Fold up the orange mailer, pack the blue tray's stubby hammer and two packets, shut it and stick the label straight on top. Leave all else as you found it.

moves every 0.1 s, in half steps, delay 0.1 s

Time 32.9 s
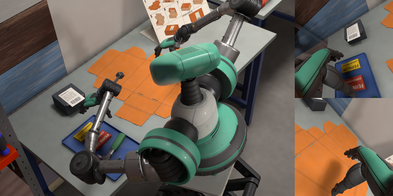C545 R504805614500600500410500543096t515488623i521606624m504606625r487607622l472604602e578703568 L426804530500600500591500458096t515512623i521394624m504394625r487393622l472396602e432776437

hold
R500506500e488496499 L500508500e510532505
R500522500e470500496 L500522500e525586514
R500536500500500498500e461510493 L498538500e538622523
R500538500e467518490 L498538500e542624529
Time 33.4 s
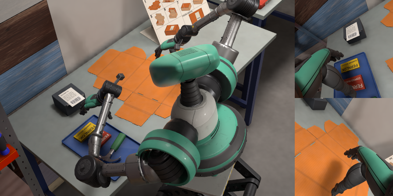C545 R504808614501600500410501543096t515488623i521606624m504606625r487607622l472604602e575702568 L426807530500600501591500458096t515512623i521394624m504394625r487393622l472396602e434784438

R500522502e475510488 L500522498e546602531
R502506500e483498491 L502504498e544566527
Re492494497 Le527528516
hold
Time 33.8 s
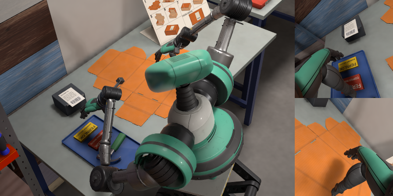C545 R503812614501600500409501542096t515488623i521606624m504606625r487607622l472604602e569705566 L426811530500600501591500458096t515512623i521394624m504394625r487393622l472396602e443805444

hold
R500500500 L500502500
B500499500
B498496498
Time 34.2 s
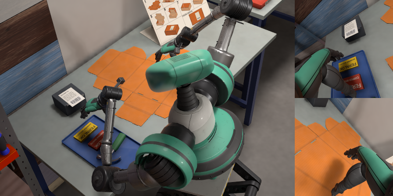C545 R504812614501600500409501542096t515488623i521606624m504606625r487607622l472604602e569704566 L426811530500600501591500458096t515512623i521394624m504394625r487393622l472396602e444806445

B494491494
B489486490
B485480487
B481475484
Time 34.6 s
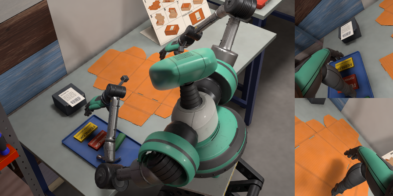C545 R511812617501600500410501544096t515488623i521606624m504606625r487607622l472604602e574704567 L431812534500600501590500456096t515512623i521394624m504394625r487393622l472396602e447806448

B479471482
B476467479
B474464477
B471462475
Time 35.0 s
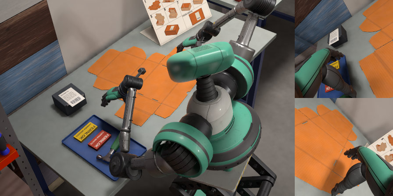C545 R534812626501600500413501549096t515488623i521606624m504606625r487607622l472604602e592704572 L449812548500600501587500451096t515512623i521394624m504394625r487393622l472396602e460806460

B470460474
B469459474
B470459474
B471460474
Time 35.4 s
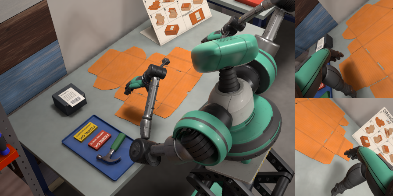C545 R565812635500600500417501556096t515488623i521606624m504606625r487607622l472604602e618704577 L475811564500600501583500445096t515512623i521394624m504394625r487393622l472396602e478806475

B472462475
B473464477
B475467479
B478471481
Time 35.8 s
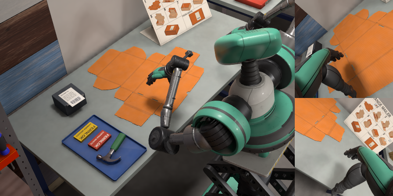C545 R594812642500600500421501562096t515488623i521606624m504606625r487607622l472604602e644704580 L500811577500600501579500439096t515512623i521394624m504394625r487393622l472396602e496806488

B482475483
B486480487
B489485490
B493490494
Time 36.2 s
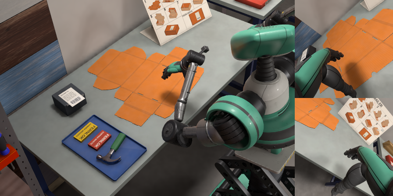C545 R613812645500600500424500565096t515488623i521606624m504606625r487607622l472604602e662704581 L516811585500600500576501435096t515512623i521394624m504394625r487393622l472396602e509806497

hold
hold
hold
hold
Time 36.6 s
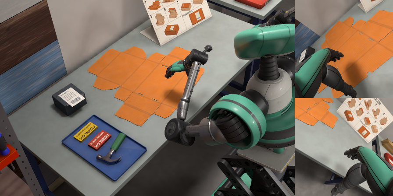C545 R616812646500600500425501566096t515488623i521606624m504606625r487607622l472604602e666704581 L518811586500600501576500435096t515512623i521394624m504394625r487393622l472396602e512806499

hold
hold
R500500500
R492500505502500502500
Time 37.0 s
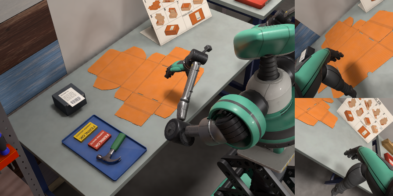C545 R616812645500600500425501566096t515488623i521606624m504606625r487607622l472604602e665704581 L518811586500600501576500435096t515512623i521394624m504394625r487393622l472396602e512806499

R479500514506500506500
R468500522511502509500
R458500527515502513500
R448500534517504513500
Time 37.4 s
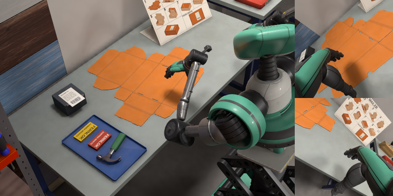C545 R611812649496600505425494566096t515488623i521606624m504606625r487607622l472604602e667707583 L518811586500600501576500435096t515512623i521394624m504394625r487393622l472396602e512806499

R442500536519508513500e529554534
R438504535517510511500e533568538
R438508529511510507500e533582542
R437512519504510502500e525590544
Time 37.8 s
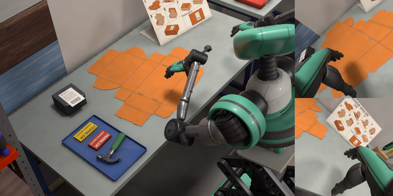C545 R598813657488598517430479568096t515488623i521606624m504606625r487607622l472604602e673718590 L518812585500600501576500435096t515512623i521394624m504394625r487393622l472396602e512806499

R436516505498510496500e519596545
R437520487491506491500e507602546
R441514482489502485500e497602544
R447504488490500479500e485602543
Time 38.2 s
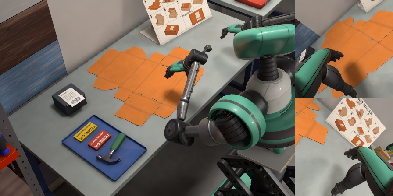C545 R585817657493599514433485573096t515488623i521606624m504606625r487607622l472604602e677737600 L518811586500600501576500435096t515512623i521394624m504394625r487393622l472396602e512806499

R455496489490498477500e473600540
R461494481486496477500
R466490470482492479500
R473486462478488480500
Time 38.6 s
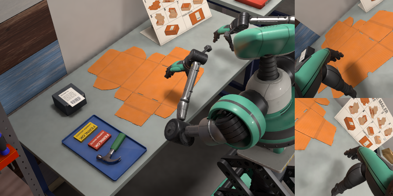C545 R576816653509599505431503572096t515488623i521606624m504606625r487607622l472604602e671759608 L518811586500600501576500435096t515512623i521394624m504394625r487393622l472396602e512806499

R479484457477484482500e451574518
R483484455477482484500e451570514
R489486457477482486500e455558509
R491484463481482487500e458546507
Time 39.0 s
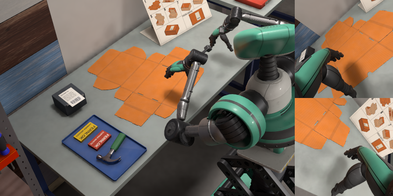C545 R572813644522597490424523561096t515488623i521606624m504606625r487607622l472604602e662774612 L518812586500600501576500435096t515512623i521394624m504394625r487393622l472396602e512806499

R494486470485484491500e464534505
R496490476489488493500e474524502
R499492486492492497500e484514501
R500496494
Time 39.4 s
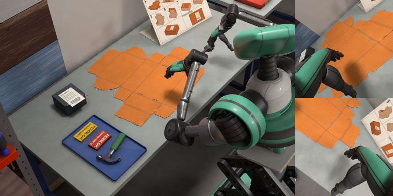C545 R571810637529594483420534550096t515488623i521606624m504606625r487607622l472604602e655782613 L518811586500600501576500435096t515512623i521394624m504394625r487393622l472396602e512806499

hold
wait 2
Rt511507502i500505498m500502500
Rt543533499i502515493m500510498r499506498l499501499
Rt559563483i504530481m500524494r498514495l496506496
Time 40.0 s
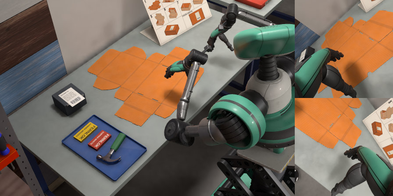C545 R571810637529594482420534549096t517489623i521607624m504607625r487607622l472604602e654782613 L518811586500600501576500435096t515512623i521394624m504394625r487393622l472396602e512806499

Rt546586463i505529479m500538483r496528485l492513489
Rt503587452i504525478m500535480r496530480l490515487
Rt484557466m501517488l492513487
Ri501506493m501509491r498511489l495508492
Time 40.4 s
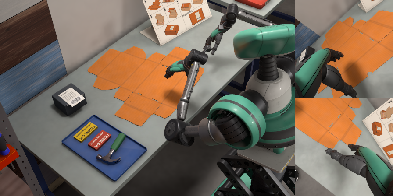C545 R571810637529594482420534549052t579574592i526637604m504644611r484633609l465613596e654782613 L518811586500600501576500435096t515512623i521394624m504394625r487393622l472396602e512806499

Rt490509495r499505495
Rt494504498i500500499m500504496l499503496
Rt495502500i500500499r500501499l499502497 Lt511493502i500495498m500498500
Rt497502499i500500499l499502497 Lt543468499i502485493m500490498r499495498l499499499
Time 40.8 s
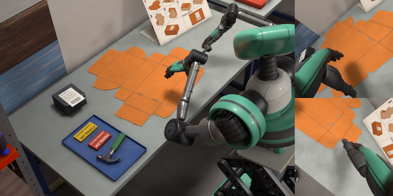C545 R571810637529594482420534549030t558602575i526641600m505653602r482645597l461621588e654782613 L518811586500600501576500435096t515512623i521394624m504394625r487393622l472396602e512806499

Lt559437483i504470481m500476494r498486495l496494496
Ri501504495l500501499 Lt546414463i505471479m500462483r496472485l492487489
Lt503412452i504475478m500465480r496470480l490485487
Rt501500500 Lt484442466m500482488l492487487
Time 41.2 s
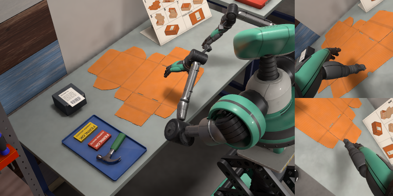C545 R571810637529594482420534549027t556604575i526639603m505653602r482645597l460623585e654782613 L518811586500600501576500435072t576456610i524369610m504370619r486379616l469392600e512806499

Li501494493m501491492r498488489l495492492
Ri500503496 Lt488492497m501496496
R498500500t497501500 L498500498t493496498i500500499l499497496
R477506514 L469506484496502496500t495498499i500500499m500499498l499498497e472488478
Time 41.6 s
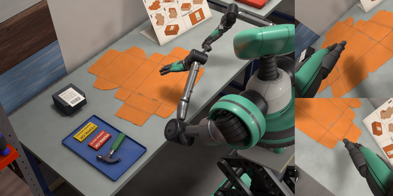C545 R571810637529594482420534549029t557603574i527641601m505653602r482645597l460623585e654782613 L518811586500600501576500435031t560399576i526358599m504348604r482356598l461380589e512806499

R450514528t500500499 L433512467491506493500t498499500i500500499l499498497e454482453
R428520535t501500500 L408518454489506489500t500499500e456488443
R424520536 L404520453489506487500i501496495l500499499e466494444
R429520537 L406520453489506489500
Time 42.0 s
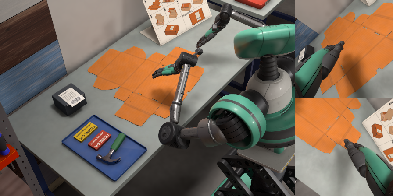C545 R562813642529594482420534549028t555604574i526641601m505653602r482645597l460623585e643786615 L507814580504600496574494433027t556397575i526361603m505347602r482355598l460377585e505803491

R431520537 L408516453489508489500
R429522537 L410516452487508489500
R427522537 L408518454489506489500i500497496
R429520539 L408518454489506491500
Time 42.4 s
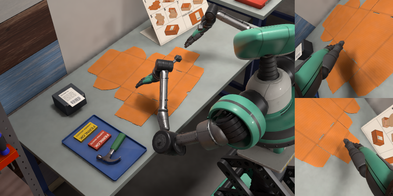C545 R547817650529594481420535549028t556604574i526641601m505653602r482645597l460623585e626788615 L487818570513598486569481430028t556396574i527359601m505347602r482355598l460377585e500802481

R429520539 L408518453489506491500
R429522539 L408518453489506489500
R429522537 L412518454489506489500
R452514524 L440510470492504495500
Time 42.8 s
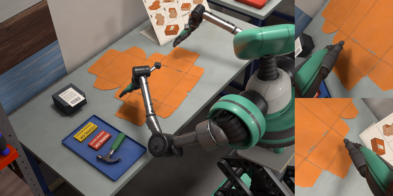C545 R532822658530594481420535549028t556604574i526641601m505653602r482645597l460623585e608785614 L468822560520595478563470429028t556396574i526359601m505347602r482355598l460377585e496798476

R481504509 L475504488
hold
hold
R500500500
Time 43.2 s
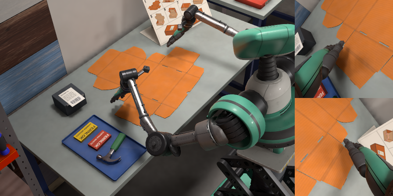C545 R526824662529594482420534549028t556604574i526641601m505653602r482645597l460623585e600781612 L460823556522594474561466429028t556396574i526359601m505347602r482355598l460377585e495796476

hold
R496512500 L498512500
R494540504 L496542504500502500500
R492562505 L494562506
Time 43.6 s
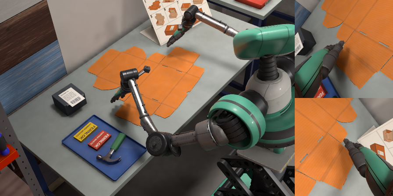C545 R526825662529594482420534549028t556604574i526641601m505653602r482645597l460623585e600782612 L460824556522594474562466429028t556396574i526359601m505347602r482355598l460377585e495796476

R494558502 L496558504
R496540502 L498538500
R500518500 L500518498
Lm500501501
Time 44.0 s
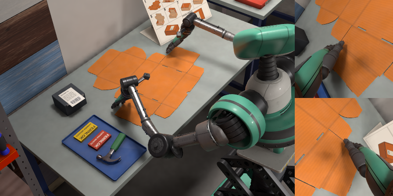C545 R524836663529594482420534549028t556604574i526641601m505653602r482645597l460623585e597784610 L459835557522594474561466428028t556396574i526359601m505347601r482355598l460377585e497799476

hold
hold
R514506493 L512504493m500502503
R527508484 L525502484
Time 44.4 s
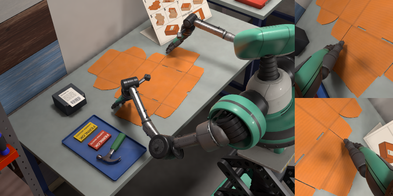C545 R525836662528594483420533549028t556604574i526641601m505654601r482645597l460623585e598784609 L459835557521595475561467428028t556396574i526359601m505346601r482355598l460377585e497800475

R540506473498502498500 L534502475m500502503
R551502462498504496500 L538502467498504496500i501497496m500504505
R559502454498506496500i501503496m500496505 L539502463
R559502452i501503495m500495506e579522506 L539500463498506498500i501497495m501505506e503504460
